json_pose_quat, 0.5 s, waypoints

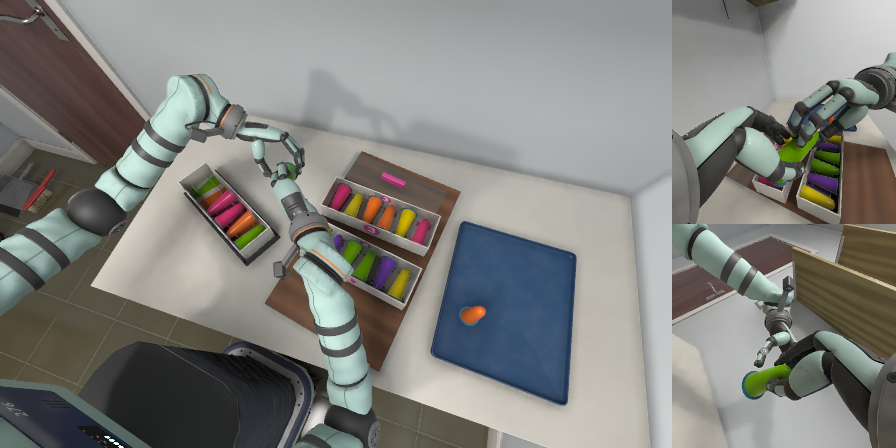R 553 -50 270, 62 48 -62, 33 56 76, 17, tips 13 24 105, 18 54 106, 4 54 105. L 574 -32 263, -39 -50 -77, -66 74 -14, 37, tips 13 -15 104, 18 -64 106, 4 -64 105. Base. Camera 317 -292 760, 36 22 -91, 43 -90 -5
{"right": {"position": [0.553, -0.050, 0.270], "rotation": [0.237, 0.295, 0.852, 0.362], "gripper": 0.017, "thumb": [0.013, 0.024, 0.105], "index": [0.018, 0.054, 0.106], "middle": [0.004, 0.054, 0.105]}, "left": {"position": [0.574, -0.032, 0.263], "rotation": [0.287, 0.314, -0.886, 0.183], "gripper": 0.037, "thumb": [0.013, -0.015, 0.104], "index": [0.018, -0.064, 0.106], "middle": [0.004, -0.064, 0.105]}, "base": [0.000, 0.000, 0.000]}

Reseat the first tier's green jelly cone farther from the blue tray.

{"right": {"gripper": 0.003, "thumb": [0.014, 0.033, 0.103], "index": [0.017, 0.047, 0.104], "middle": [0.004, 0.051, 0.104]}, "left": {"position": [0.574, -0.033, 0.259], "gripper": 0.020, "thumb": [0.013, -0.023, 0.104], "index": [0.017, -0.055, 0.106], "middle": [0.004, -0.055, 0.105]}}
